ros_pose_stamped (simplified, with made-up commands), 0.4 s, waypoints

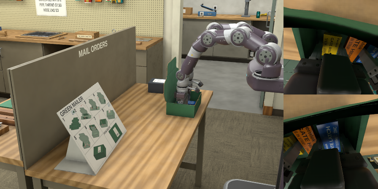R 501 -75 19, 0 0 -100, 0 -100 0, 63. L 503 68 17, 0 0 -100, 0 -100 0, 49. Base. Camera 146 1825 752, 31 -89 -34, -95 -33 -1
right_pose: {position: {x: 0.5013, y: -0.0750, z: 0.0186}, orientation: {x: 1.000, y: -0.002, z: 0.000, w: 0.000}}
right_gripper: {position: 0.0628}
left_pose: {position: {x: 0.5026, y: 0.0676, z: 0.0170}, orientation: {x: -1.000, y: 0.001, z: 0.002, w: 0.000}}
left_gripper: {position: 0.0494}
base: {forward: 0.0000, left: 0.0000, turn_left: 0.000}

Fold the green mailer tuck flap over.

right_pose: {position: {x: 0.5014, y: -0.0744, z: 0.0230}, orientation: {x: 1.000, y: -0.002, z: 0.001, w: 0.000}}
right_gripper: {position: 0.0704}
left_pose: {position: {x: 0.5028, y: 0.0672, z: 0.0217}, orientation: {x: -1.000, y: 0.001, z: 0.000, w: 0.000}}
left_gripper: {position: 0.0644}
base: {forward: 0.0000, left: -0.0001, turn_left: 0.000}
